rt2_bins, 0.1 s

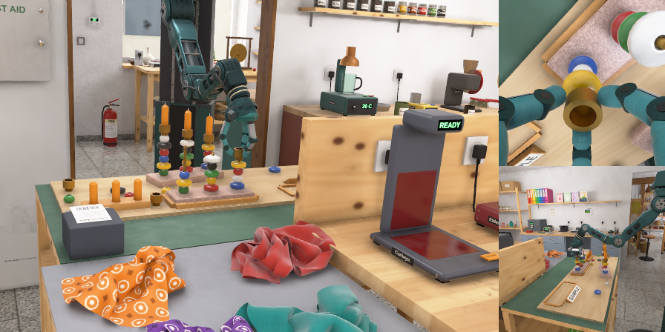R 548 302 157, 0 0 -100, -68 -74 0, 34, tips 0 -25 153, 22 13 152, -22 12 153. Base. Camera 2102 447 525, -96 -7 -26, -9 99 6

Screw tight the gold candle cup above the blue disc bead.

0 128 128 128 128 128 165 190 128 127 128 128 128 128 128 128 128 128 128 128
